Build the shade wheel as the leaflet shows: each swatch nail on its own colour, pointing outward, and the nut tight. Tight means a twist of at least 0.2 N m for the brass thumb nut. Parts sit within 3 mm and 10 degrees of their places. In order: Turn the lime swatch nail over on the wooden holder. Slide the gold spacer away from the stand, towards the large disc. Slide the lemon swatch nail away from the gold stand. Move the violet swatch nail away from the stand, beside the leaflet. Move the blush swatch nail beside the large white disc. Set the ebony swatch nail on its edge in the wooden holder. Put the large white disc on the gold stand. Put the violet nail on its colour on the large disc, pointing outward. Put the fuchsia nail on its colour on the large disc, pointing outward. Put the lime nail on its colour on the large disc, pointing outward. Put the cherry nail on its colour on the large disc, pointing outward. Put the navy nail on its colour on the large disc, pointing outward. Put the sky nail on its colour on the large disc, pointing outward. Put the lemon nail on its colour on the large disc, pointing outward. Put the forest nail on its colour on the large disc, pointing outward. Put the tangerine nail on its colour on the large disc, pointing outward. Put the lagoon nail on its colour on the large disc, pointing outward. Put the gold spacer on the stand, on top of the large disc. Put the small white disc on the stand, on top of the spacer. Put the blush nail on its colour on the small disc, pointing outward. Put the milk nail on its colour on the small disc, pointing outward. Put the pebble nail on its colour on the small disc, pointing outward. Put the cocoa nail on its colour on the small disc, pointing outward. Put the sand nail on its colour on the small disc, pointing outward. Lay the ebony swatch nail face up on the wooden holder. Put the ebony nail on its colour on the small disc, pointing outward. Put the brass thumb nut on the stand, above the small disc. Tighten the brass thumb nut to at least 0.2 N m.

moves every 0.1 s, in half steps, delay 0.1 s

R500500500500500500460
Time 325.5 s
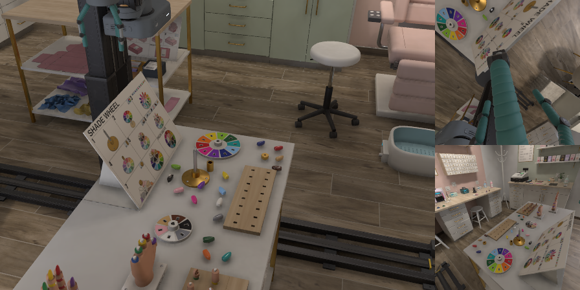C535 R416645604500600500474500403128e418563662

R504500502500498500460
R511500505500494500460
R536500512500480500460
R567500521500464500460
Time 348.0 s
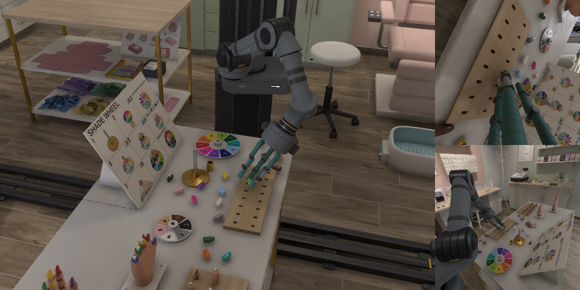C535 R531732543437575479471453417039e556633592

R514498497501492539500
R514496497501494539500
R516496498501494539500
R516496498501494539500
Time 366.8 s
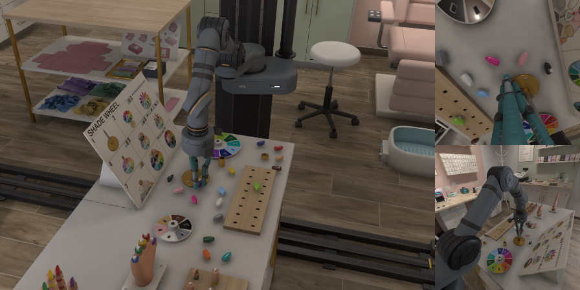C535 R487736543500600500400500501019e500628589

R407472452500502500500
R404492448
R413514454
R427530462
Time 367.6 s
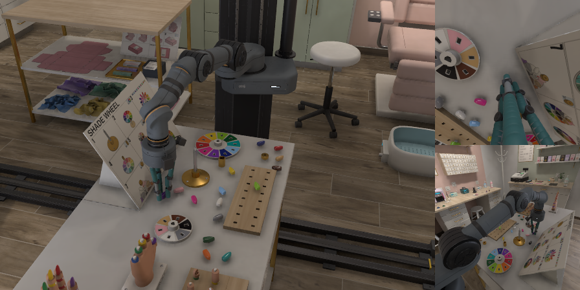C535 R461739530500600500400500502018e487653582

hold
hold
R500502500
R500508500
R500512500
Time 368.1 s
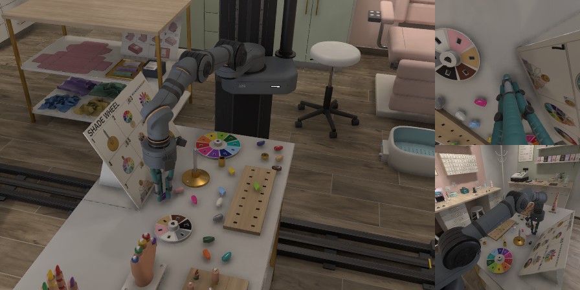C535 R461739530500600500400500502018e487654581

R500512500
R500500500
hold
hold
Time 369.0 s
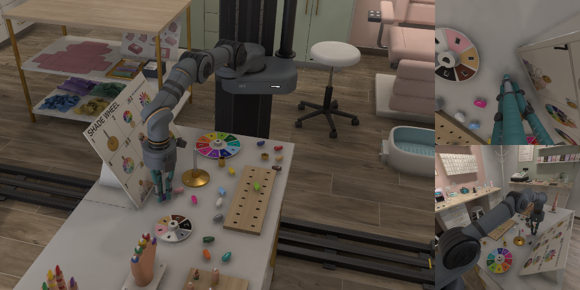C535 R461740530500600500400500502018e487654581

hold
hold
hold
R500492500
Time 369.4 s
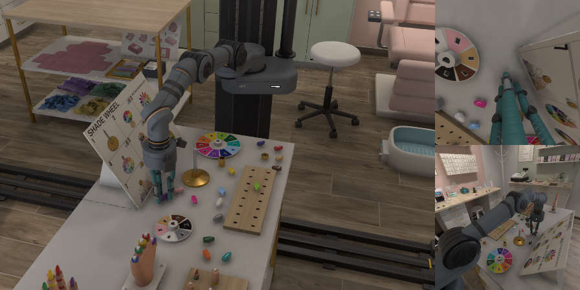C535 R461740530500600500400500502030e487654581

R500480500
R508470507500514500500
R519464516500532500503
R533476526500554500503
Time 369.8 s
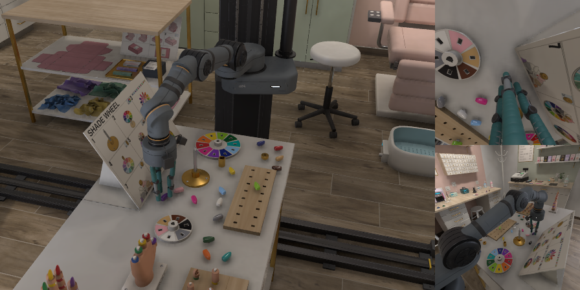C535 R462736531500600500400500509030e488647583

R542494534500570500500
R540508534500568500500
R533510526501554498500
R519508516501532498500
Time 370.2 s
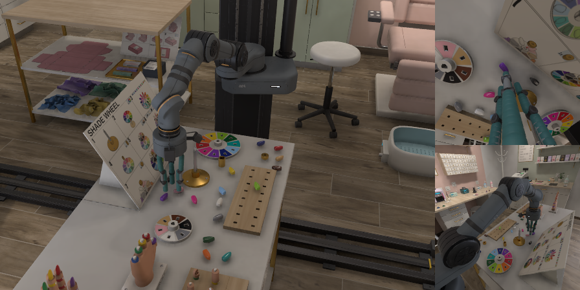C535 R471735537499600499415500553033e493635586

R506504507
R501502503502502501500
hold
hold
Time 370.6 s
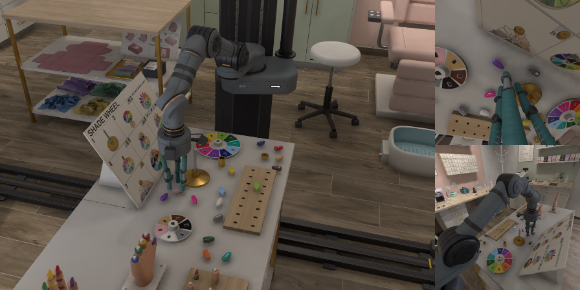C535 R472735539500600500421500561033e494635587

R499510502
R499520502501498498500
R499524502
R498520499500498500467
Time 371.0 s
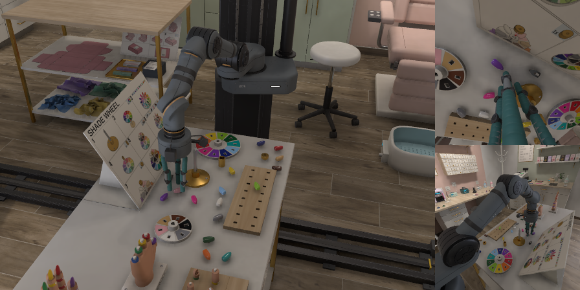C535 R472738539500600500420500560033e493637586

R499514502
R500506500
hold
hold
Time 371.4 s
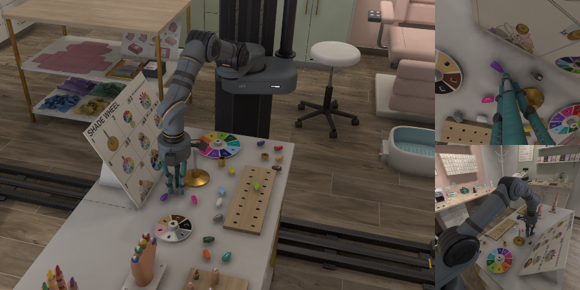C535 R472741539500600500420500560021e493638585

hold
hold
R503492510
R503480525
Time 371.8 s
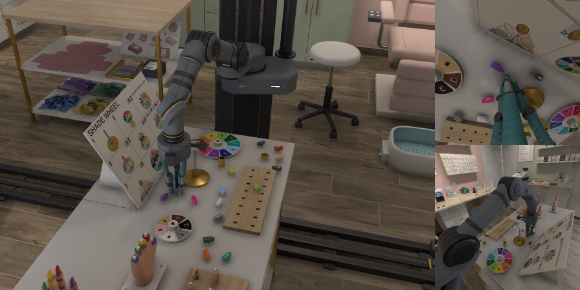C535 R472741539500600500420500560020e493637586

R506470559
R511466591
R513470611500502500500
R514480620
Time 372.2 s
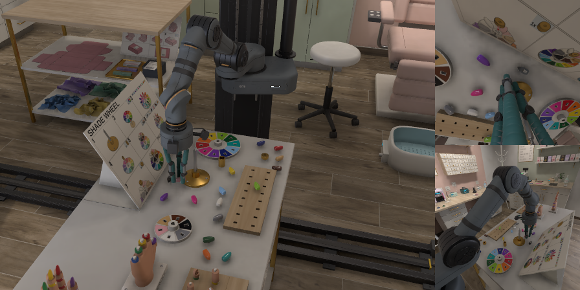C535 R474734553499600499420500560019e495621597

R515494623
R514506620
R512520609
R510528588503502497500
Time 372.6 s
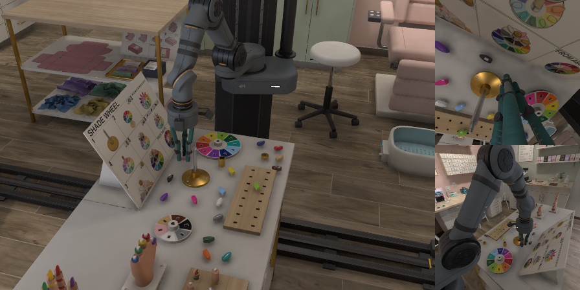C535 R477734579499600498420500560019e495612610

R506528554
R504522523503500499500
R501512507
hold
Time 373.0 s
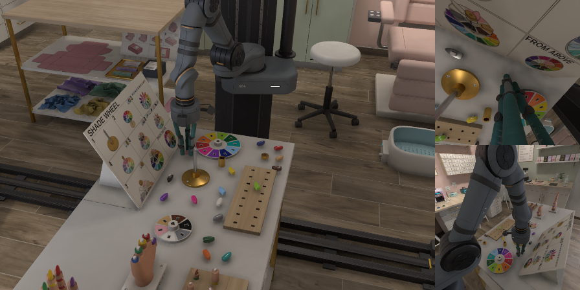C535 R478739589501600500421500561019e492612611

R500500500
hold
hold
R501504498
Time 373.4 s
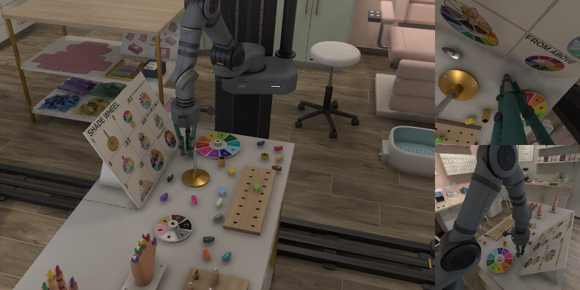C535 R478739589500600500421500561019e492612610

R500510500
R498512499
R500508500
R500500500
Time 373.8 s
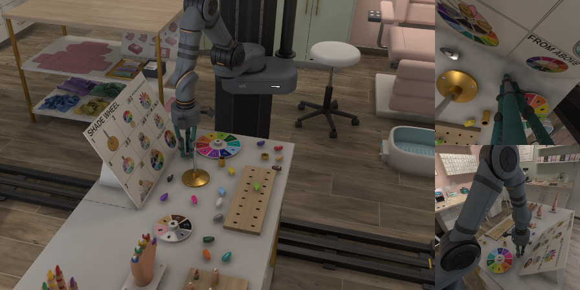C535 R478741589501600500421500561019e491613609

hold
hold
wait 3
R500500500500500500511
hold
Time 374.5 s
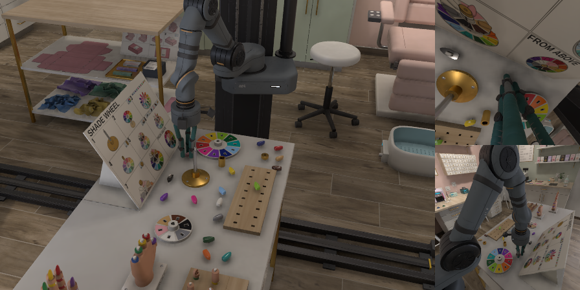C535 R478741589500600500421500561019e491613609

hold
hold
hold
R495488496499506502500
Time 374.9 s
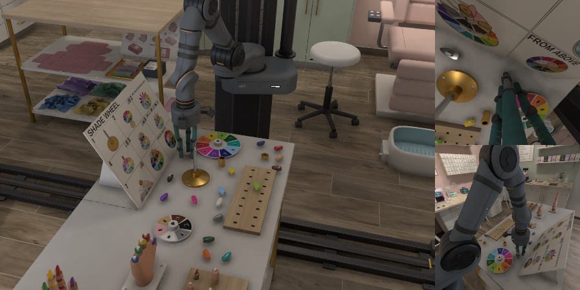C535 R478741589500600500421500561030e491613609

R488472493501514503493
R474450479501540509500
R456434460502570516500
R449432445500594522500
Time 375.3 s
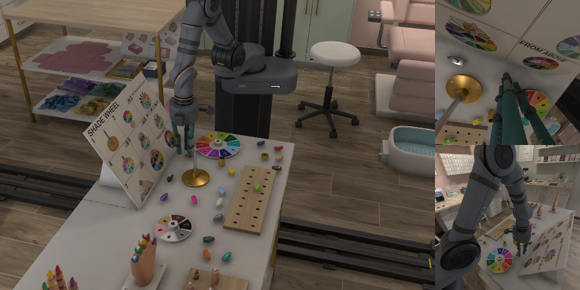C535 R474733586496600500435497576023e496610612

R451442435496606526500
R464470429492610531500
R481502425487608532500
R497530423483602532500
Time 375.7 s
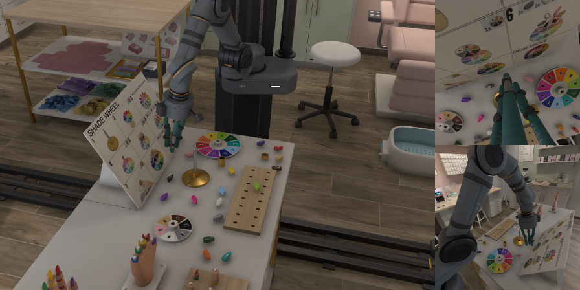C535 R465723572480598506508496600023e504614603

R508548421478598534500
R515552437480578529500
R515544458486548518500
R506528479492522510500
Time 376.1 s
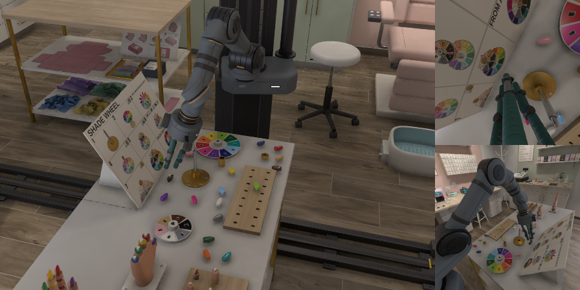C535 R467733558466594511565514575023e511625589

R501512492
R501502498497500503500
hold
hold
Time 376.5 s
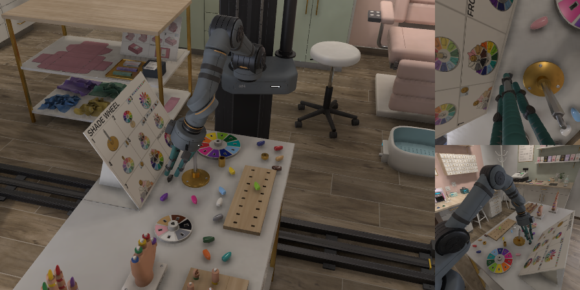C535 R467735556464593510569519570023e512626588

R500502500
R498510504501502498500
R500520506
R498524504500502500500
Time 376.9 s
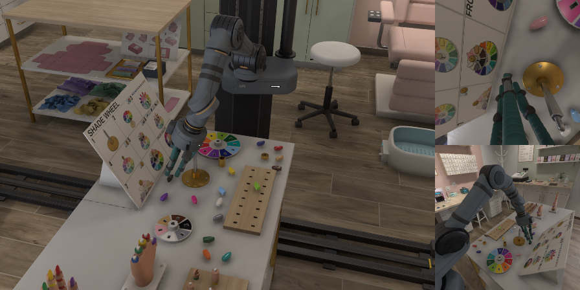C535 R467737556464593511569518570023e511628587

R499522502500502500477
R500514500
hold
hold
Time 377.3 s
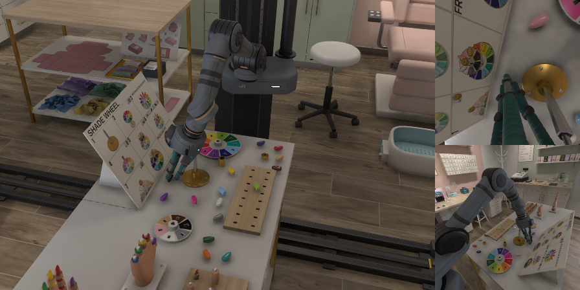C535 R467740557465593511570518569015e511629586

hold
hold
hold
hold
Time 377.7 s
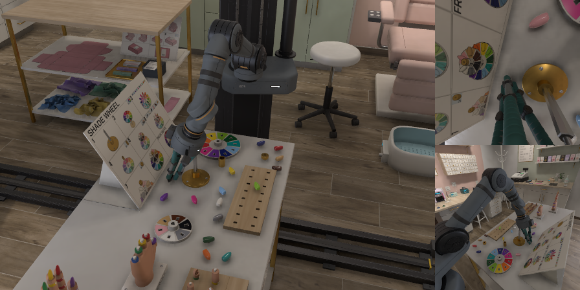C535 R467740557465593511570518569012e511629586

hold
R504492495503496499500
R515480491506492496500
R537470478515482489500
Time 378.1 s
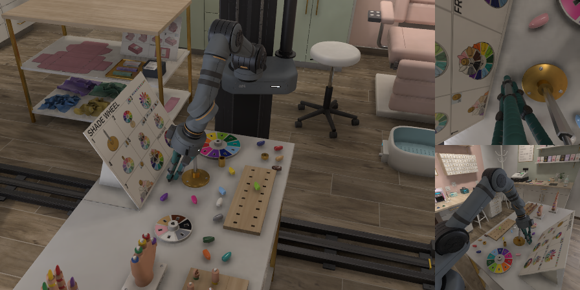C535 R468739556465593512569517571012e511629586

R563466467526470483500
R588474458535456473500
R608484457540446465500
R617494467541442456500
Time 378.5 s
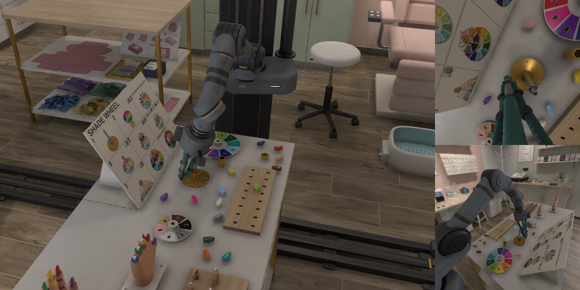C535 R483733549475594523549492587012e516635579

R617498483539440451500
R617500500534440447500
R618500513533442446500
R616500528530444443500
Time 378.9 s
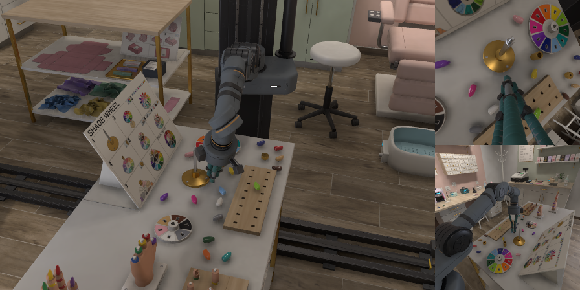C535 R507732546493591542498458591012e522653571

R615502542528446440500
R609500557525448439500
R601500565521454442500
R581506561515466452500
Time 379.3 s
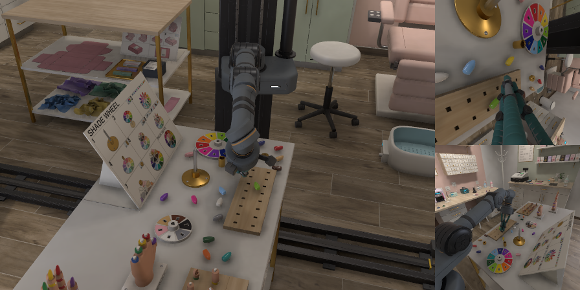C535 R531732555510580559445455571012e528659569

R556516549511476463500
R529518529505488478500
R512514513502496490500
R503508503
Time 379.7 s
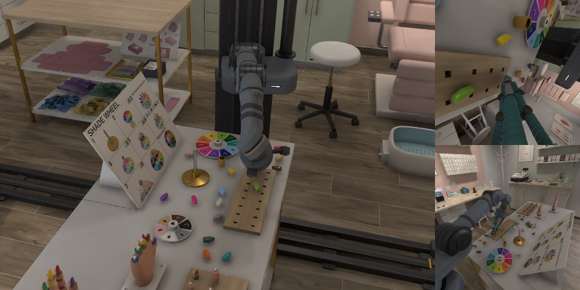C535 R542735564518573565426466558012e530657570

hold
hold
hold
R500502500
R500506500
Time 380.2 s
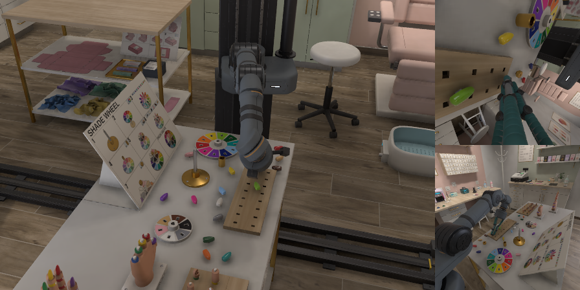C535 R542735564518573566426466558012e530658569

R500506500
R500506500
R500504500
R500504500
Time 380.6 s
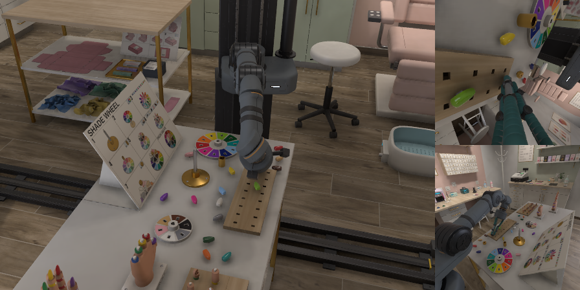C535 R542737564518573566426466558012e530659569

R500504500
R500506500
hold
R500500500
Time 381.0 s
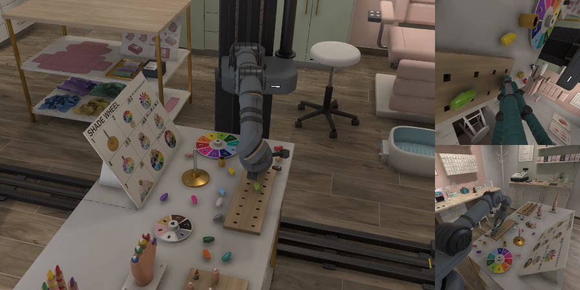C535 R542737564518573566426466558012e530660569

hold
hold
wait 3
R500500500500500500512
hold
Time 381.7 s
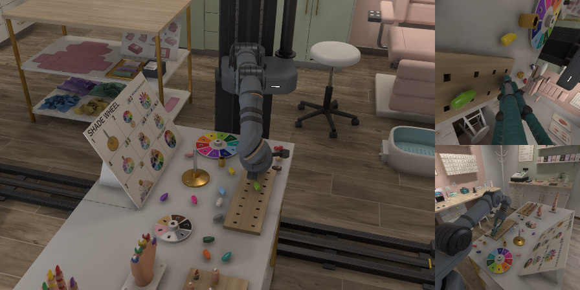C535 R542737564518573566426466558012e530659569

hold
hold
hold
R500496496
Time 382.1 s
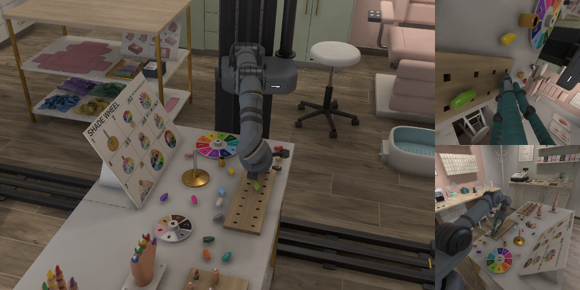C535 R542737564518573566426466558024e530659569

R497490490
R499486493
R500484500496498500500
R500480504488498504500
